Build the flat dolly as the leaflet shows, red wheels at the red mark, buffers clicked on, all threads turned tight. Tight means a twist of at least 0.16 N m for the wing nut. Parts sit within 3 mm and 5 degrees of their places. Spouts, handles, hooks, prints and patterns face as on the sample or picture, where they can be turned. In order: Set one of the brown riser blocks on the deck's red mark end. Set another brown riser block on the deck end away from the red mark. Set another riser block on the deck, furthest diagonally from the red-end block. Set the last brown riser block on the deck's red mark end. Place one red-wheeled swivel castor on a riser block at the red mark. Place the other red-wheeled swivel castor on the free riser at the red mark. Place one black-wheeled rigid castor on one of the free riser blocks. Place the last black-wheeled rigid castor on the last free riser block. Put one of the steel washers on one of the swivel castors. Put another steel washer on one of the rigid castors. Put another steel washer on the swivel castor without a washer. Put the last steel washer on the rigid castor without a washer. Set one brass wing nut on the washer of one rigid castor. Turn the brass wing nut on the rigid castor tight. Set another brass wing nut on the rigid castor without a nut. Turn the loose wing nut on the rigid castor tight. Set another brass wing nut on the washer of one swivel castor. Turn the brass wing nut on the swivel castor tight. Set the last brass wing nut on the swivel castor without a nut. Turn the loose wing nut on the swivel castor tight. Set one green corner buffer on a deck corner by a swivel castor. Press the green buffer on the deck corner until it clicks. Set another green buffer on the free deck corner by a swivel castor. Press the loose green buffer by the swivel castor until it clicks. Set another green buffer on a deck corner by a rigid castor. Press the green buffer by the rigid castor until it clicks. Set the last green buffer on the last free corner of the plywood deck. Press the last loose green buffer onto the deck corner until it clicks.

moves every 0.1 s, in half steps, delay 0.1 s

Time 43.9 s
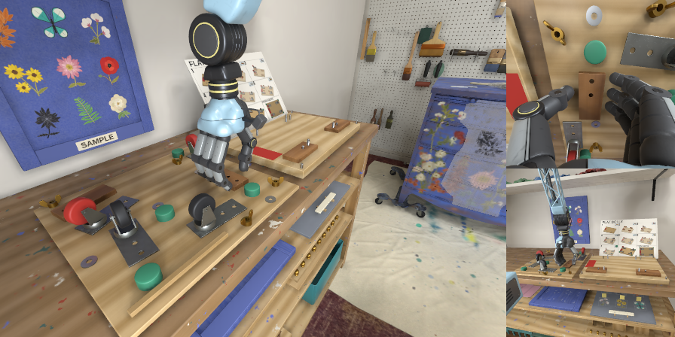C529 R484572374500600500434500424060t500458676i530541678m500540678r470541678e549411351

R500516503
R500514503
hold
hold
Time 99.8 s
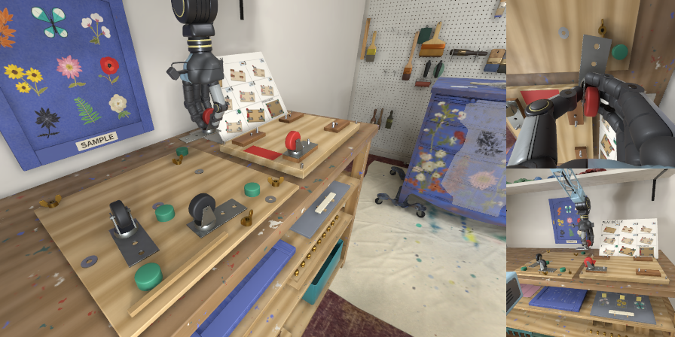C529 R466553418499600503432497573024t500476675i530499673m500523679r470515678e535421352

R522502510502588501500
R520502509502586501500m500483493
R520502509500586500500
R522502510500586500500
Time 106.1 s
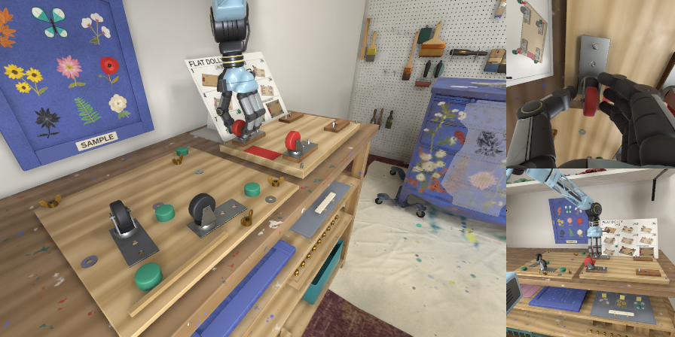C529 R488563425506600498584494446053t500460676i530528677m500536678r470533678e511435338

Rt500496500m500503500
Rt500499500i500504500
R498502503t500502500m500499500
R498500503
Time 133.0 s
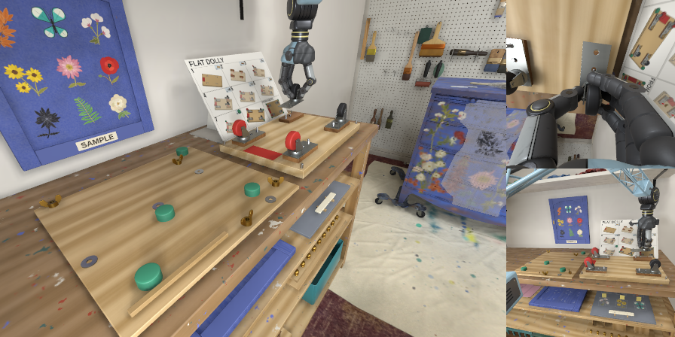C529 R539552488497600503417496555023t500478675i530502674m500525678r470513677e568441389

R501516513
R498506506
hold
R499502504
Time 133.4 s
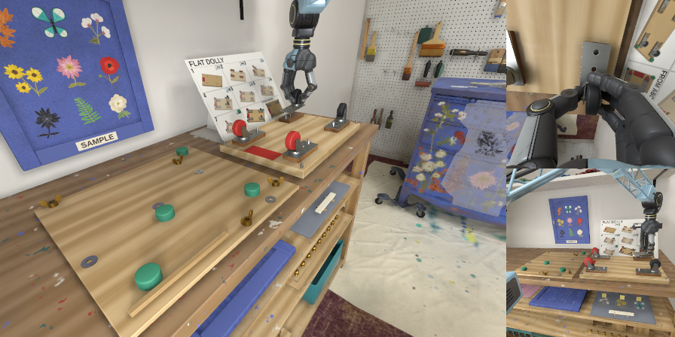C529 R540556490497600504418496557023t500478675i530502674m500525678r470513677e569445391

hold
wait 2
Ri500499500m500483494r500489495
R495502507
hold
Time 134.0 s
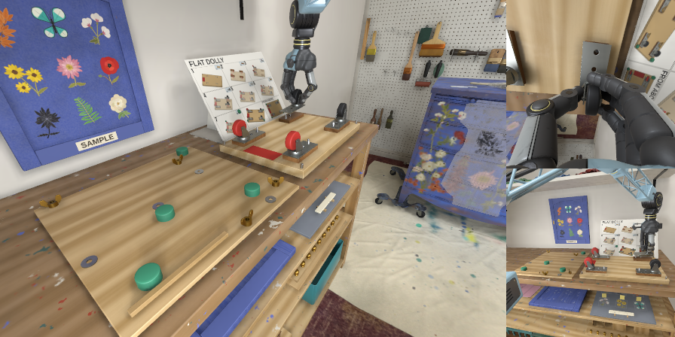C529 R540556490497600504418496556023t500478675i530502675m500525678r470513677e569445391

hold
hold
hold
R498504506497500500500
R500506507494500501500
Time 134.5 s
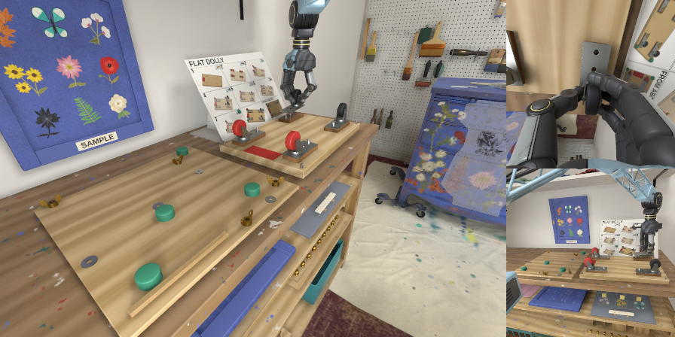C529 R540556490497600504418496556023t500478675i530502675m500525678r470513677e569445391

R499510509493500500500
R498510510493500500500
R496510509494500501500
R497508508494500501500
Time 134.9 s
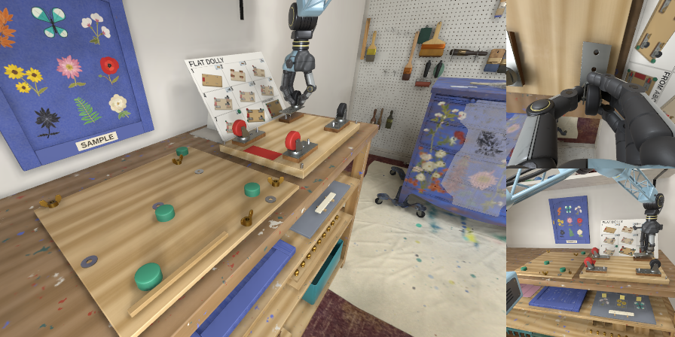C529 R540558491497600499418498557023t500478675i530502675m500525678r470513677e569449393

R497510508
R497510508
R500508507
R501506506t500517494r500490496
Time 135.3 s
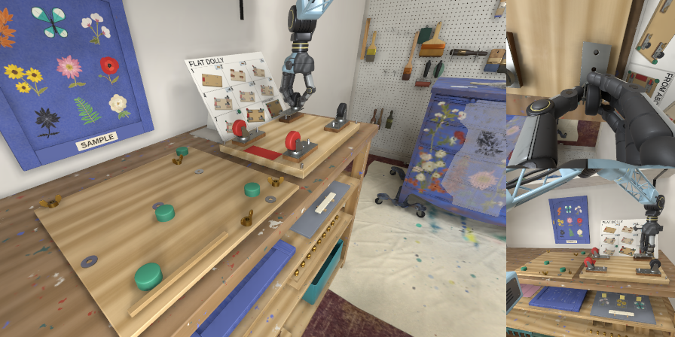C529 R540560491497600497418499557023t500478675i530502675m500525678r470513677e569452395

R498508506
R498512506
R498514506
R499514504
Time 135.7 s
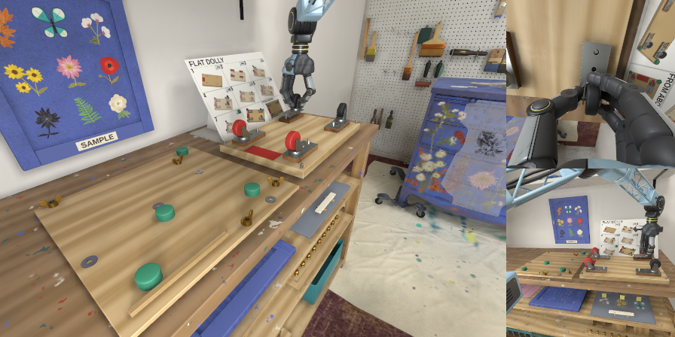C529 R539561491497600497418499557023t500478675i530502675m500525678r470513677e569453395

R498514506
R498514506
R498512506
R500508507
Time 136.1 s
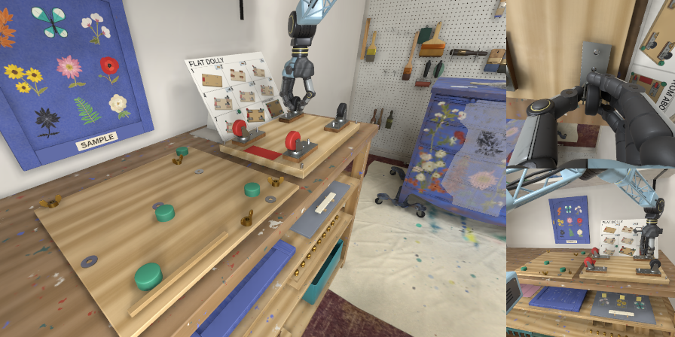C529 R539564491497600497418499557023t500478675i530502675m500525678r470513677e569454395

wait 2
R498502506
hold
Rt500514495m500485495r500491496
R498504506498500499500t500506498m500494498r500496499
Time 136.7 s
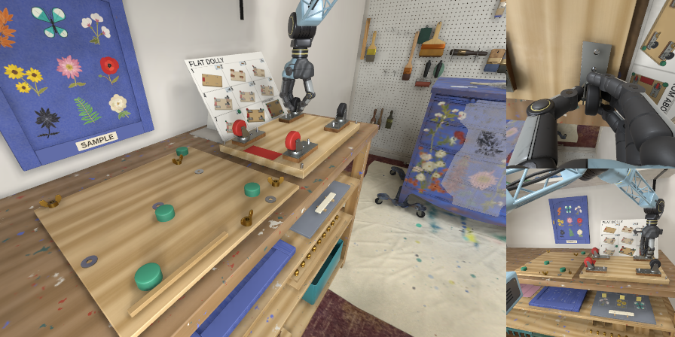C529 R539564491497600497418499557023t500478675i530502675m500525678r470513677e569455396

Rt500499500i500501500m500500501r500501500
Rm500501500
Rt500499500i500502500
Rm500501499r500501499
R498502506t500498500i500504501m500502500r500502500
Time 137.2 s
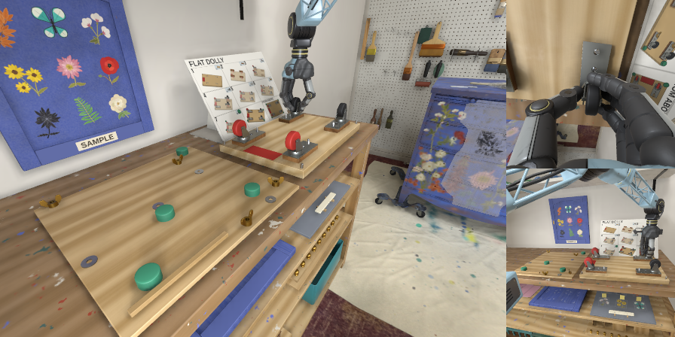C529 R540564491497600497418500557028t500476676i530503674m500527678r470515677e569455396

Rt500493500i500511502m500506500r500508500
Rt500490500i500522503m500508500r500515500
Rt500493500i500526502m500505499r500515500
Rt500497500i500519501m500501499r500508500
Rt500501500i500508501m500498500r500502501
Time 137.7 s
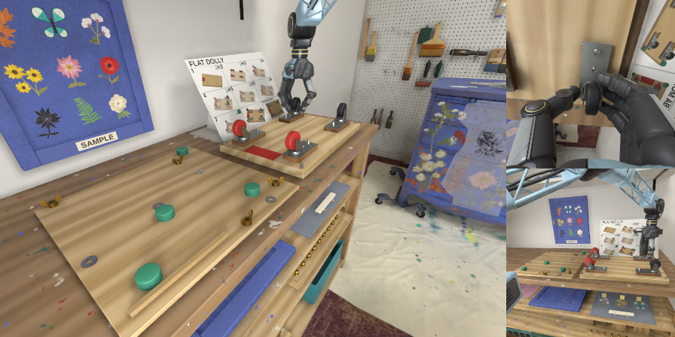C529 R539564491497600497418499557042t500468676i530521677m500533678r470527678e569455396

Rm500497500
Rm500497500r500499500
Rm500497500r500499500
R498500506m500497500
R498496506
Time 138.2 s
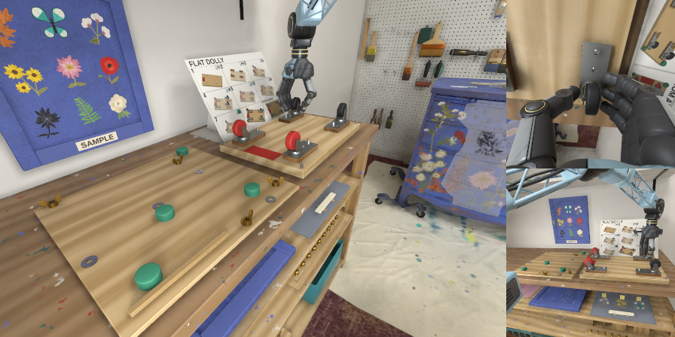C529 R539564491497600497418500557038t500469676i530529678m500530678r470529678e569455396

R498482506
R499466504
R496452499
R489448492
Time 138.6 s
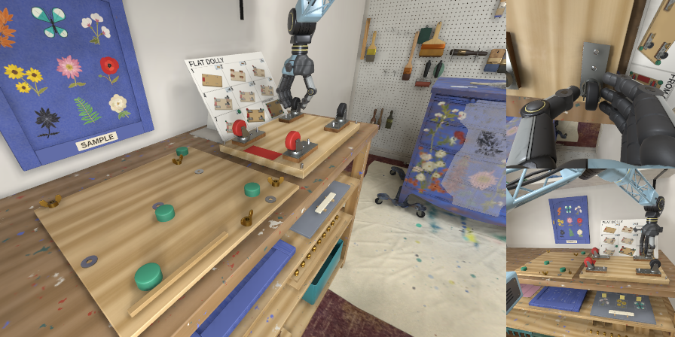C529 R539560491497600497418499557036t500469676i530529678m500528678r470529678e569453395

R472454473
R459470454
R448490439e451394417
R444508434e449404416
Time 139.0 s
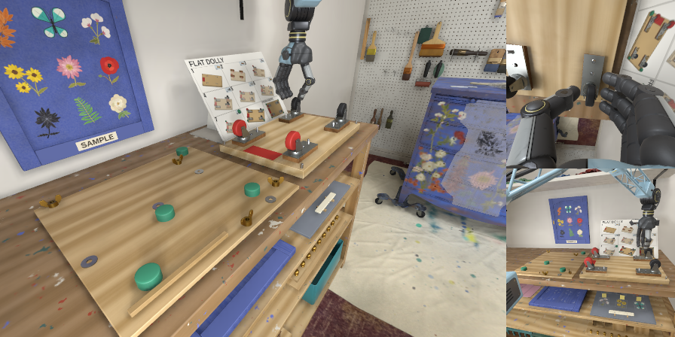C529 R535551485497600497418499557036t500469676i530529678m500528678r470529678e567443389

R451522441e456420427
R462530456e465438439
R479526478e473450452
R489520492e478456458
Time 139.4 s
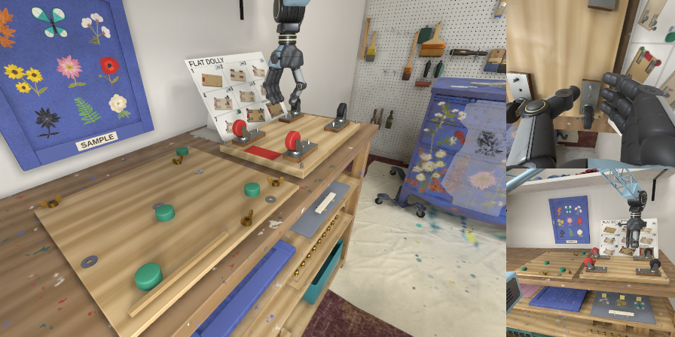C529 R525553472497600497418499557036t500469676i530529678m500528678r470529678e561436382

Re483456461
R499506504
hold
hold
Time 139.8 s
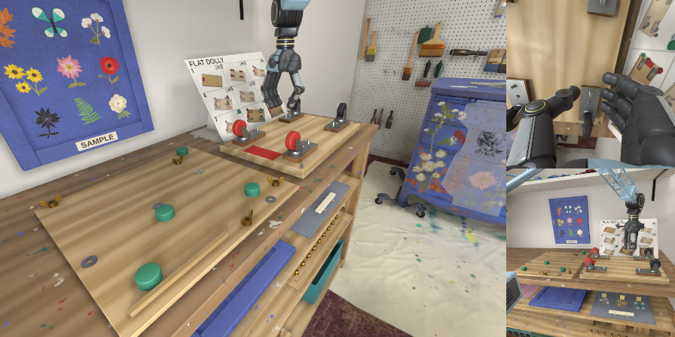C529 R524555471497600497418500557036t500469676i530529678m500528678r470529678e560436382

hold
Rt500494502i500510503m500506502r500510503
Rt500476506i500532506m500524505r500532506
Rt500457505i500563497m500546504r500563497
Rt500446499i500575484m500553499r500575483
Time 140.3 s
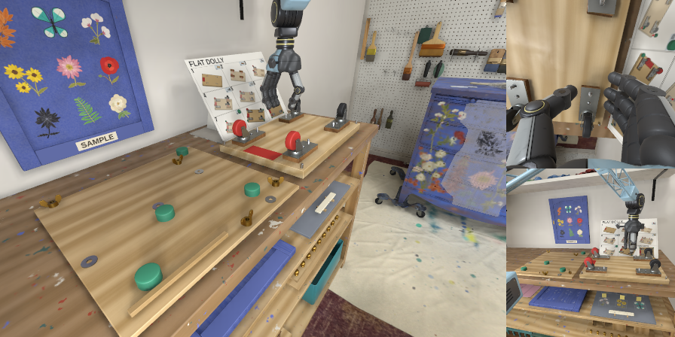C529 R524556471497600497418500557060t500458680i530547683m500541682r470547683e560436382

Rt500457495i500558480m500541495r500558480
Rt500474494i500532484r500533484
Rt500488496i500516489r500516490
Rt500494498i500512491r500511491
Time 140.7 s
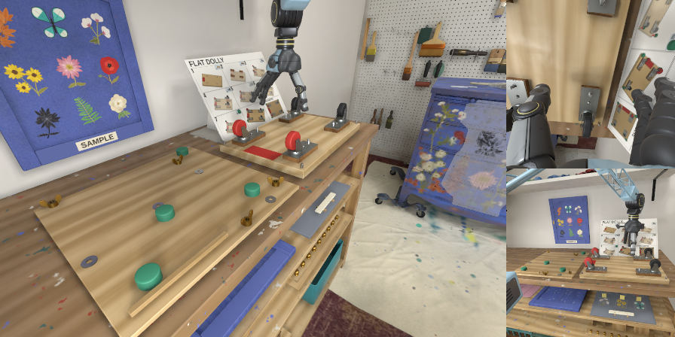C529 R524556471497600497418500557152t500411677i530615665m500589679r470616664e560436382

Rt500498499m500500499
Rt500503499m500496499
R498502503t500508500m500492500
R497500500t500510500m500490500
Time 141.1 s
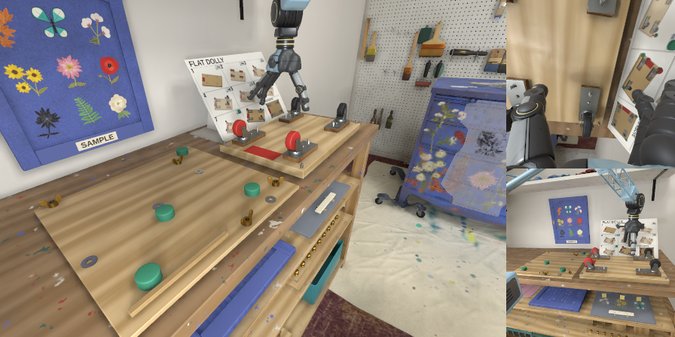C529 R524556471497600497418500557152t500410676i530624657m500587678r470620661e560436382

R494498498500498500500t500510499m500490500
R490492493t500509500m500490500
R488488489500496500500t500507500m500490500
R483484483500494500500t500506500m500489500
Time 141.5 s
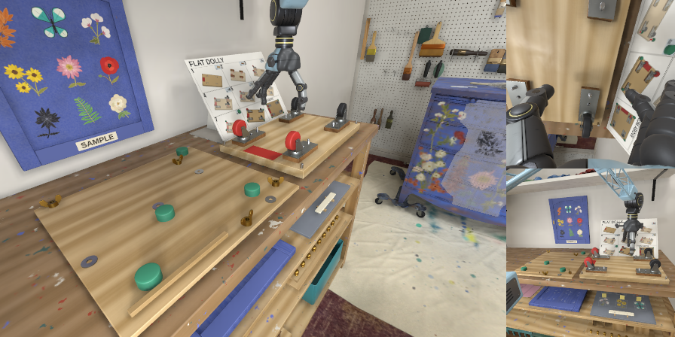C529 R522554469497600497417499556129t500422676i530624657m500574678r470620661e560435381

R479482478500492500500t500506500m500489500
R472482471500490500500t500507499m500489500
R470480467500490500500t500507499m500489500
R466482462500488500500t500508499m500488500
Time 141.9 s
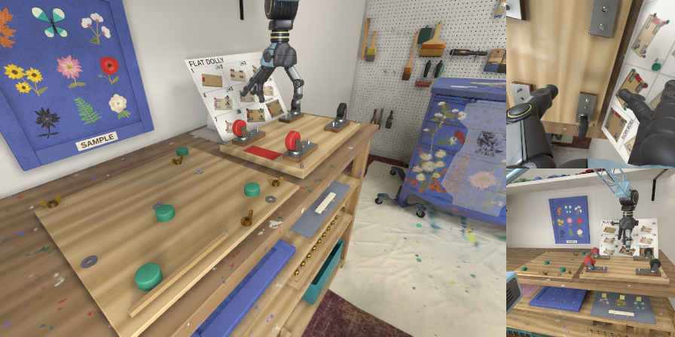C529 R517549462497600497413499550106t500430676i530624657m500560678r470620661e559428376

R464486458500488500500t500508500m500488500
R461488455500486497500t500509500m500488497
R460492453500486497500t500509500m500489492
R457496453500486500500t500510500m500489487
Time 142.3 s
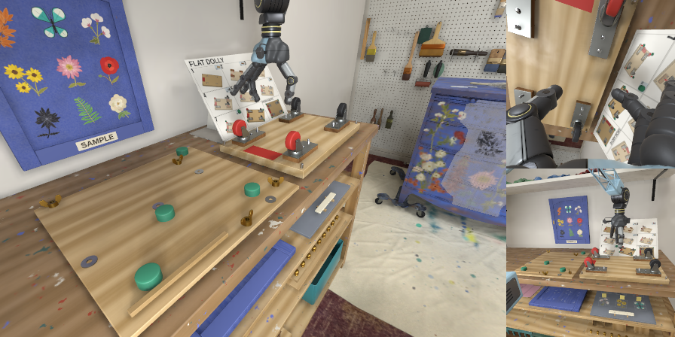C529 R511546454498600498409499542086t500438676i530624657m500547677r470620661e557424371

R458500451500486500500t500510500m500490485
R460500452500486500500t500509500m500490489
R458502451498484499500t500509496m500490494
R458502451498484499500t500510491m500496498
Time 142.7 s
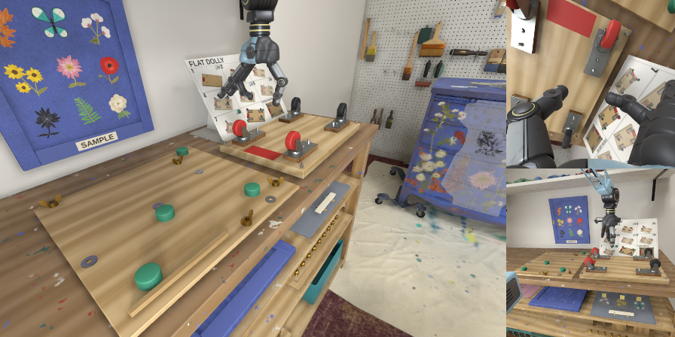C529 R502546443498600498406499533062t500448676i530624657m500533661r470620661e554419365

R458502451500486500500t500511487m500497500
R460504450500486500500t500511485m500497500
R461504451500486500500t500511489
R460506452500486500500t500509494
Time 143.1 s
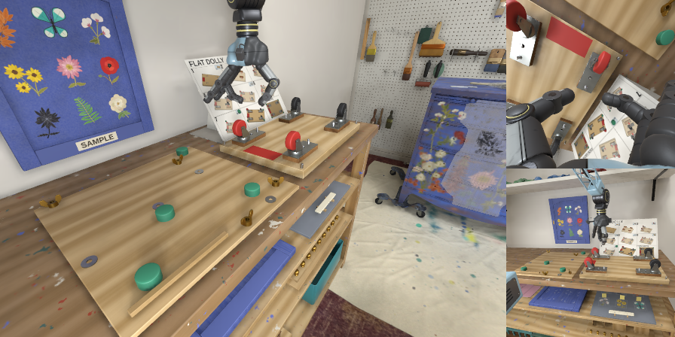C529 R494546432499600498403499522043t500462662i530624657m500528660r470620661e552416360

R458508451500486500500t500507498
R458514451500486500500t500496504i500499500m500495498r500504496
R458518451501486498500t500493504i500500499m500499500r500505496
R460520453501486498500t500497500i500501499
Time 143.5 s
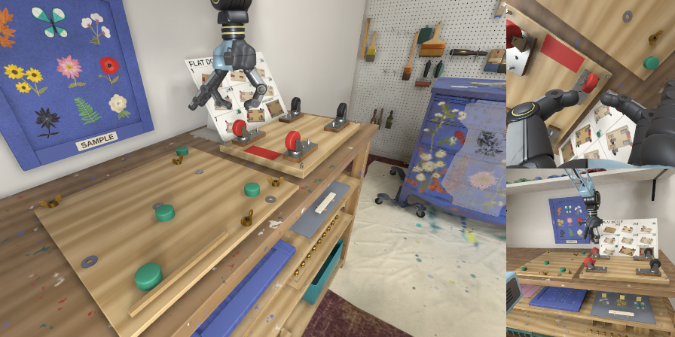C529 R485547422499600499401499512035t500467659i530623658m500525659r470619662e549414355

R460524450500484500500t500502498m500502501
R460528453500484500500
R461534451500486500500
R458536451500486500500t500503499
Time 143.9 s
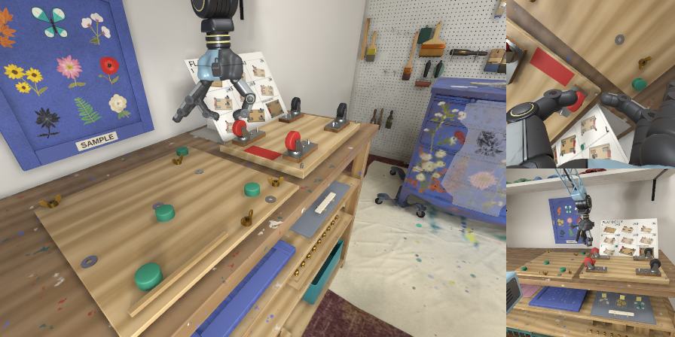C529 R477552411500600499400500501036t500467658i530625656m500526660r470623659e545414352

R458538451500486500500t500503499i500499501m500498499
R462540454500486500500t500507498i500495505m500492497r500499501
R463542455500486500500t500503500i500499500m500501500r500502498
R468540458500488500500m500502501
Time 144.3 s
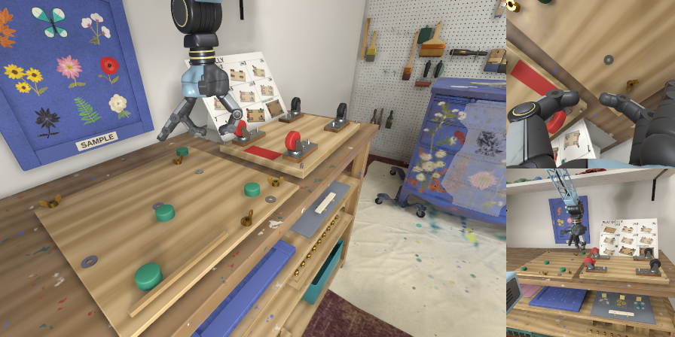C529 R469560400500600500400500491028t500471657i530623658m500522658r470622659e539416350

R469538464500490500500
R474536467500490500500m500502501r500503497
R478534475500492500500i500501500
R482530480502494501500i500500501
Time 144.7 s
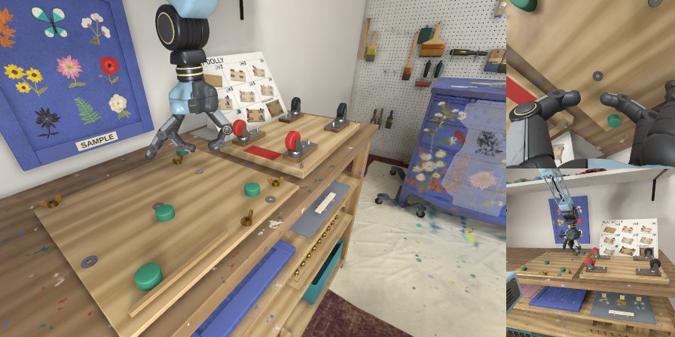C529 R463567393500600500401500484031t500471658i530624657m500526660r470622659e534419349

R486526485500496500500i500500501
R492522490500496500500
R496518495
R498514499
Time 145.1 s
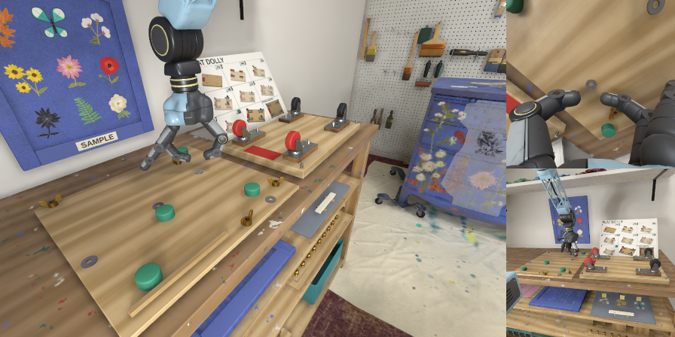C529 R461572390500600500402500481031t500471658i530625657m500526660r470622659e531421348

R499510502
R499508502
hold
hold
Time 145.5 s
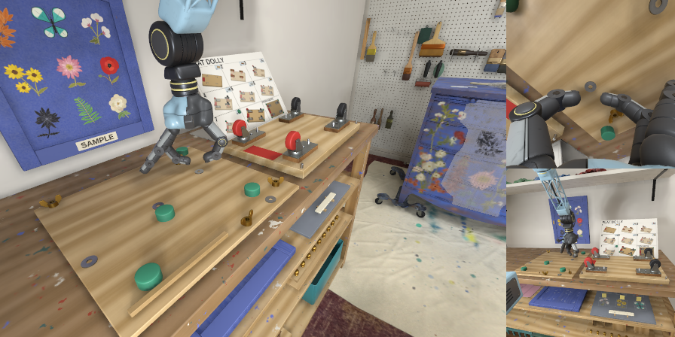C529 R460573389500600500402500481031t500471658i530624657m500526660r470622659e530422348

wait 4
R502504501
hold
hold
R502502501
Re478488458
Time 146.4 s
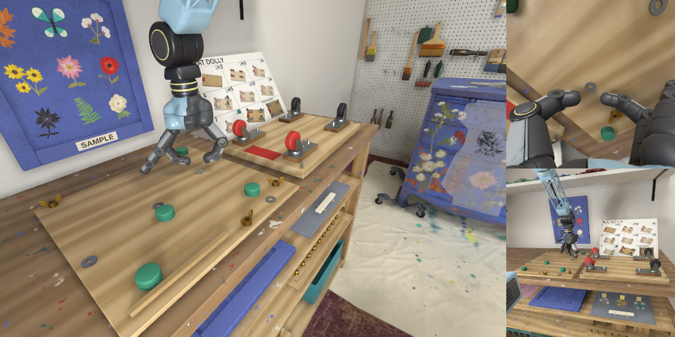C529 R460573389500600500402500481031t500471658i530624657m500526660r470622659e530422348

hold
hold
R500506503
R502514501499498502500
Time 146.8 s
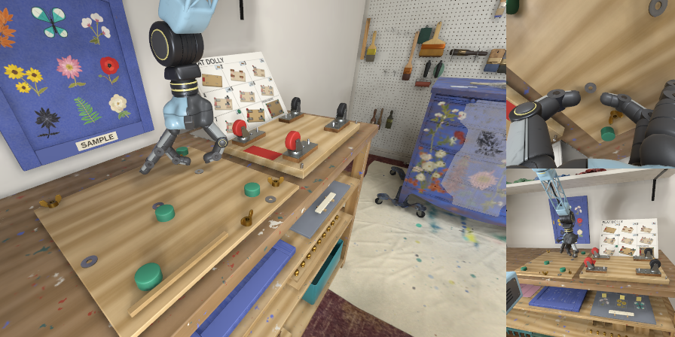C529 R460573389500600500402500481031t500471658i530624657m500526660r470622659e530422348

R500520500
R502524501
R499520502
R502516501
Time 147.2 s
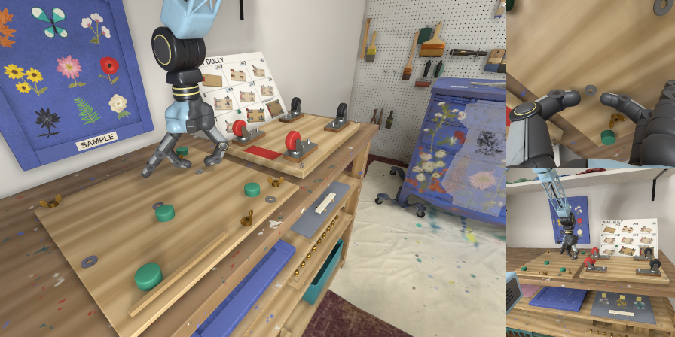C529 R461576389499600500402499480031t500471658i530624657m500526660r470622659e529424349

R500510503
R500508503
R499506502
hold
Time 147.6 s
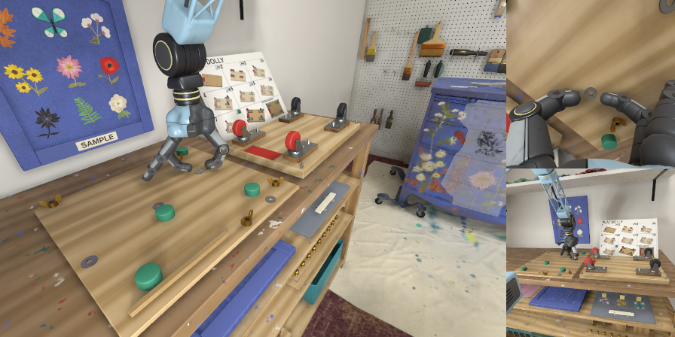C529 R461578389499600500402499480031t500471658i530624657m500526660r470622659e528425350

R502504501
R500506503
hold
R499506502
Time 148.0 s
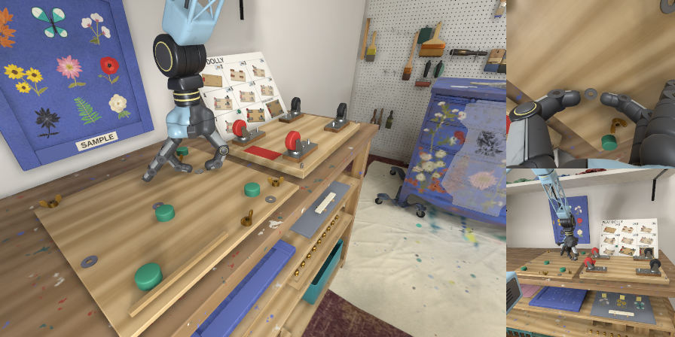C529 R461579389499600500402499480031t500471658i530624657m500526660r470622659e528425350

hold
R500506503
R500504503
hold
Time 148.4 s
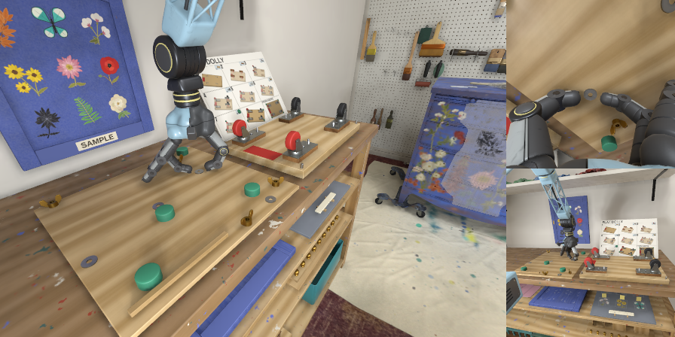C529 R460579389499600500402499480031t500471658i530624657m500526660r470622659e528425350

hold
hold
R500504503
hold
R500506503
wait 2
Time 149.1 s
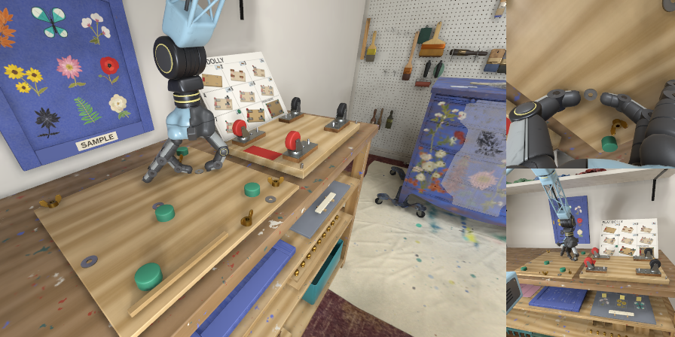C529 R461579389499600500402499480031t500471658i530624657m500526660r470622659e528425350

R502504501
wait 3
Rt500503500m500497500r500502498
Rt500505500m500495500
hold
R499506502t500504500m500495500
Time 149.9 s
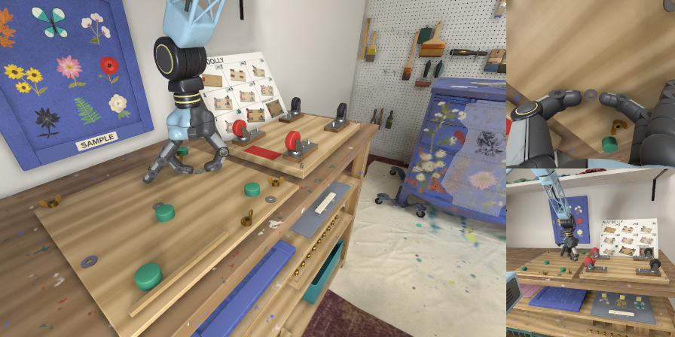C529 R461580389499600500402499480026t500474658i530624657m500523660r470621660e528426350

Rt500503500m500495500
R499504502m500495500
Rt500503500m500495500
Rt500503500m500495500
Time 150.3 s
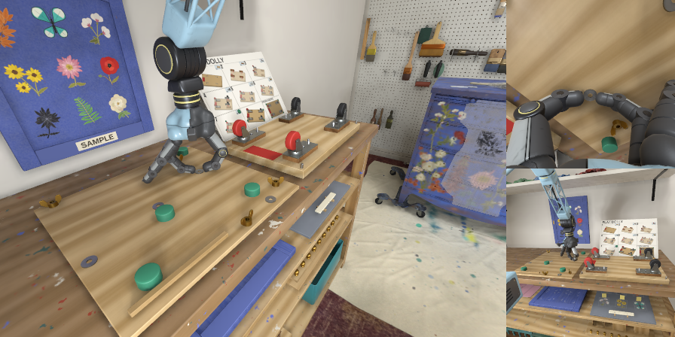C529 R461580389499600500402500480017t500477658i530624657m500518660r470621660e528426350

Rt500499500m500499500
Rt500501499i500498501m500497498r500502498
Rt500502498i500494505m500495497r500497502
Rt500504499i500492506r500494504
Ri500492506r500494505
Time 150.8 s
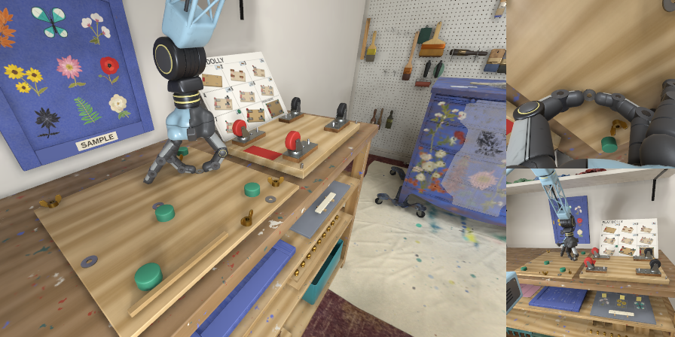C529 R460580389499600500402499480016t500477658i530621660m500517660r470618663e528426350

Ri500492506m500495498r500495504
R503506502i500492506r500496503
R503504502
R503498502t500503498i500492505r500496503
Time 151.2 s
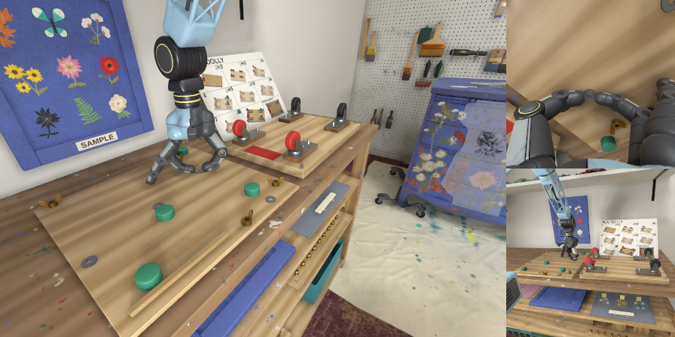C529 R460579388498600500402498480016t500478658i530615665m500517660r470615665e528425350

R503494502i500492505r500496503
R502494504i500492505
R500488503i500492505
R502476504i500492505
